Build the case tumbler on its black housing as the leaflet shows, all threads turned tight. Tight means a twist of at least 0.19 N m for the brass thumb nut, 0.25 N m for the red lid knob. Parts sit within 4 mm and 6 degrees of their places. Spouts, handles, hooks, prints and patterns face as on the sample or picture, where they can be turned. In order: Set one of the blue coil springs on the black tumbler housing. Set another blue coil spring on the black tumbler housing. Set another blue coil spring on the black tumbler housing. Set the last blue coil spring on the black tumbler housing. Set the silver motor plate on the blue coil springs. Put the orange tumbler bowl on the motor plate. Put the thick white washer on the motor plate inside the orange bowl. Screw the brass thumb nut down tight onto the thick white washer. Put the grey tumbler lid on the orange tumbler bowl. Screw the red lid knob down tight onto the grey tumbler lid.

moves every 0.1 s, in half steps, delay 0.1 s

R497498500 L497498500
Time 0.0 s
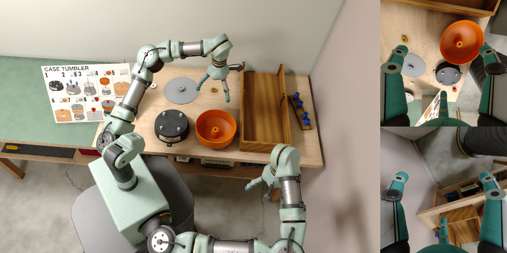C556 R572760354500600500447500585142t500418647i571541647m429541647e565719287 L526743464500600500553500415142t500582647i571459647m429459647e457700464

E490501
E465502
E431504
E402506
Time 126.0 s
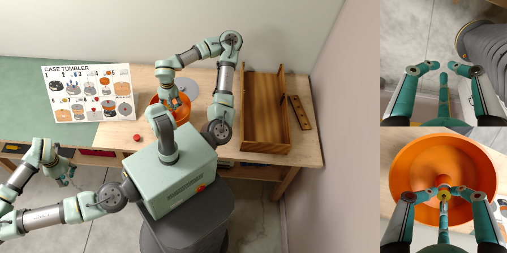C556 R473764455500600500404500529027t500479647i519511646m481511646e538697480 L369775370500600500576501565019t500518647i515491647m485491646e348721304

R503498499500520500500t500501500i499500500m501500500
R503502499500560500500t500510497i490495496m510494495
R503504499502602501500t500518492i481489488m519489488
R503504499502632501500t500522488i474485482m526485482e498510504
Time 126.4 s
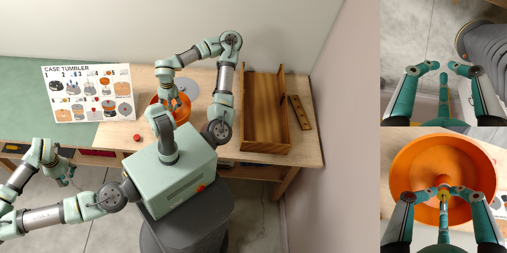C556 R473764455501600500409501541025t500479647i518510647m483510647e538697480 L369775370500600500576501565019t500518647i515491647m485491646e348721304

R503502499502644501500t500521489i475486483m525486483
R500500500499646502500i475486484m525487484
R500500500499648502500
R502500501500646500500
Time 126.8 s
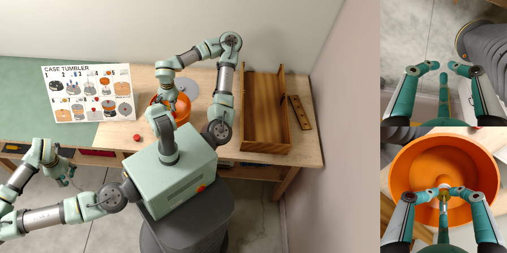C556 R473764454501600500468500595022t500481646i517510645m484508645e538699481 L369775370500600500576501565019t500518647i515491647m485491646e348721304

R502500501502648501500
R502500501502646501500
R501500503502648501500e498512505
R501500503500646500500
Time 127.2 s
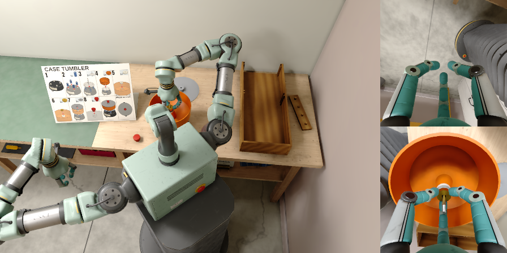C556 R473764454500600500553500585022t500481646i517510645m484508645e538702482 L369775370500600500576501565019t500518647i515491647m485491646e348721304

R501500503500648500500
R502500501502648501500m526489484
R504500502502648501500
R504500502502646501500
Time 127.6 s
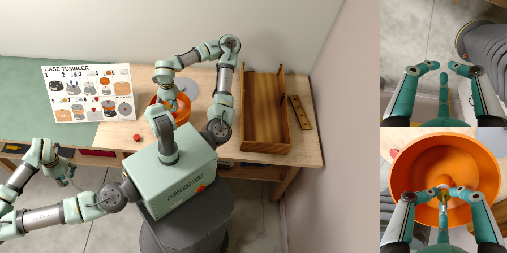C556 R473765454500600500599500513022t500481646i517510645m484508645e537705483 L369775370500600500576501565019t500518647i515491647m485491646e348721304

R504500502500646500500
R504500502500648500500e498518505
R504500502500648500500
R504500500500648500500
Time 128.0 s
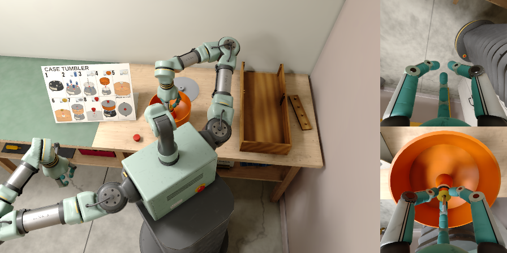C556 R473765454500600500573500432022t500481646i517510645m484509645e537708484 L369775370500600500576501565019t500518647i515491647m485491646e348721304

R504500500500638500500
R504500500500598500500
hold
hold
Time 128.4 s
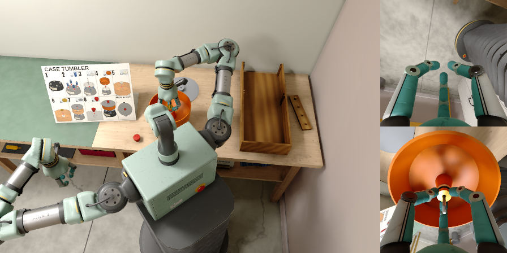C556 R473765455500600500501500400022t500481646i517510646m484509645e536711485 L369775370500600500576501565019t500518647i515491647m485491646e348721304

R505500498500502500500
hold
hold
R505500498500538500500i476486485m526489485
R505500498500578500500
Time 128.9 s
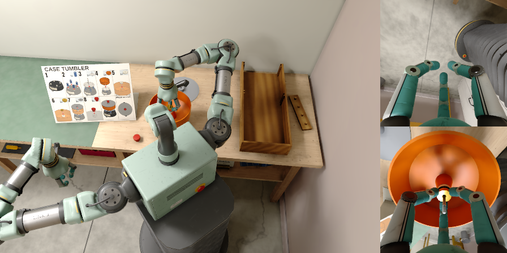C556 R473765455500600500494500400022t500481646i517510646m484509645e536712485 L369775370500600500576501565019t500518647i515491647m485491646e348721304

R505500498500610500500e497512503
R505500498500618500500i475486484
R505500498500618500500
R503502497500618500500
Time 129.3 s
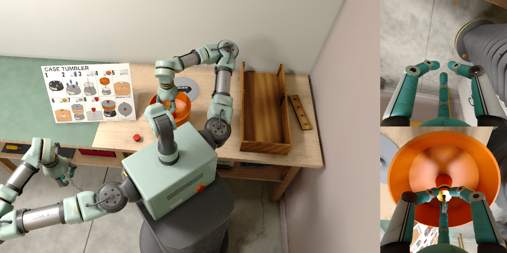C556 R473765455500600500444500417022t500481646i517510646m484509646e536713485 L369775370500600499576501565019t500518647i515491647m485491646e348721304

R503500497500618500500
R503500497500612500500
R503500497500578500500
R501500498500540500500i476486485m527490484
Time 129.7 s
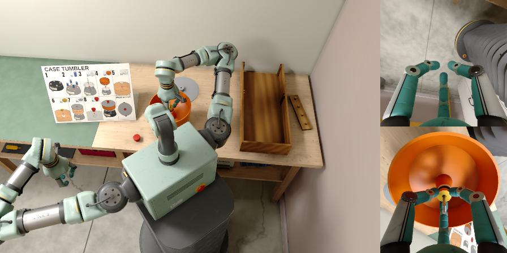C556 R473765455500600500404500473022t500482646i517510646m484510646e535717486 L369775370500600500576501565019t500518647i515491647m485491646e348721304

hold
hold
hold
R502500496500498500500t500510496i487493494m514494494
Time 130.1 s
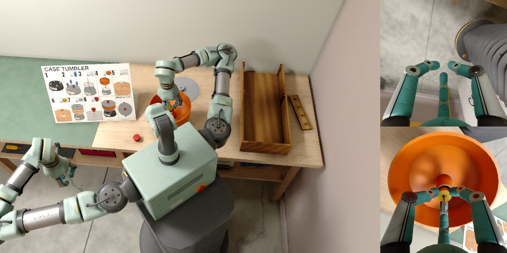C556 R473765455500600500400500491022t500482646i518510646m485510646e534718486 L369775370500600500576501565019t500518647i515491647m485491646e348721304

R502500496500494500500t500499500i499500500m500499500
R502500496500486500500t500498500i501501500m499501500
R502500496500472500500t500497500i502501500m498501500
R503498499500432500500t500497500i503501500m498502500
R503496499500392500500i503501500
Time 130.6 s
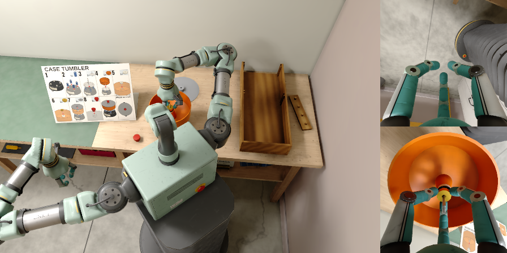C556 R473765455500600500401500484027t500479646i519512646m482510646e534717486 L369775370500600499576501565019t500518647i515491647m485491646e348721304

R503494499500364500500i501500500m499503500
R501496498500354500500
R501496498500352500500t500499500i501500500m498502500
R503498499500352500500t500498500m498501500
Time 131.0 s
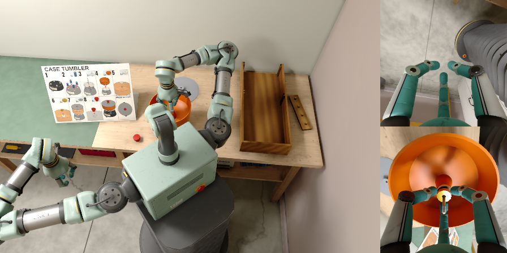C556 R473764455500600500436501423031t500477646i521512646m480512646e535714485 L369775370500600499576501565019t500518647i515491647m485491646e348721304

R503498499500352500500m498500500e505474493
R503498499500352500500i501501500
R503498499500352500500
R503498499500352500500m499500500
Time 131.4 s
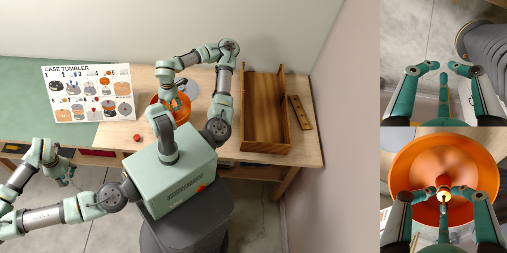C556 R473764455500600500520500402034t500475646i522512646m478513646e536710484 L369775370500600500576501565019t500518647i515491647m485491646e348721304

R503498499500352500500t500499500
R501496498500352500500
R503498499500352500500
R501498498500352500500
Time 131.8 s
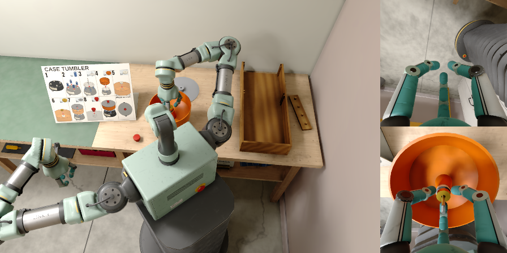C556 R473764455500600500589500454036t500474646i522513646m478513646e537707483 L369775370500600499576501565019t500518647i515491647m485491646e348721304

R503498499500352500500
R503498499500352500500e503478493
R503498499500352500500
R503498499500352500500
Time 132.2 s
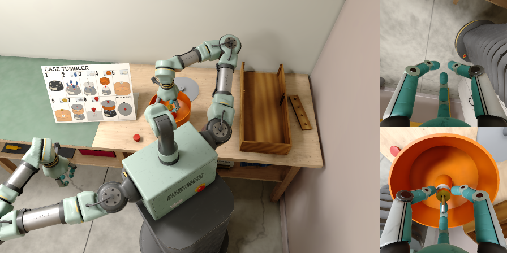C556 R473764455500600500592500540036t500474646i522513646m478513646e538704482 L369775370500600499576501565019t500518647i515491647m485491646e348721304

R503496499500352500500
R503498499500352500500
R503498499500354500500
R503498499500352500500
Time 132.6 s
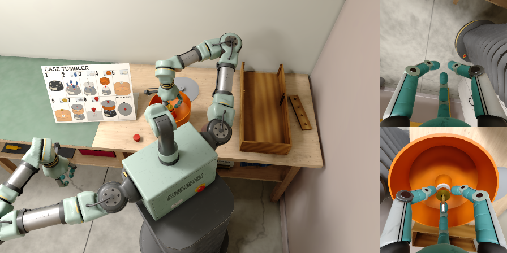C556 R473764455500600500526500596036t500474646i522513646m478513646e538701481 L369775370500600500576501565019t500518647i515491647m485491646e348721304

R503498499500352500500
R501498498500352500500
R503498499501352498500e496484494
R503498499500360500500
